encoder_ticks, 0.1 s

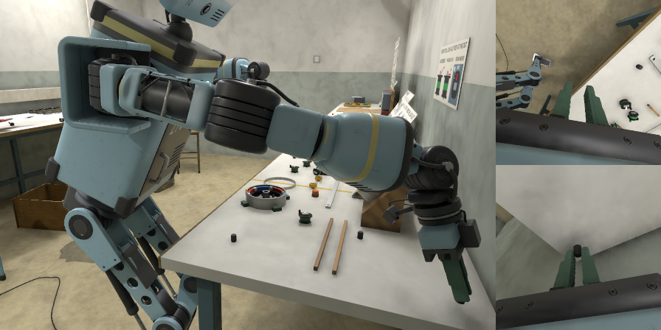R joints 111 34 -105 55 76 -60 -121, 708 -386 39, 34 -20 -92, 51 86 0, 12. L joints 113 110 -82 136 -85 93 -47, 262 465 168, -1 -1 -100, 95 30 -1, 21. Torso joints 416. Base. Camera 433 -896 385, -15 95 -28, 99 15 0
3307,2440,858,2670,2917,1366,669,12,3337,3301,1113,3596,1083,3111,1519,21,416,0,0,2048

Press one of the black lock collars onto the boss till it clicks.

3344,2460,852,2723,2917,1332,697,0,3337,3301,1114,3597,1083,3111,1518,21,416,0,0,2048
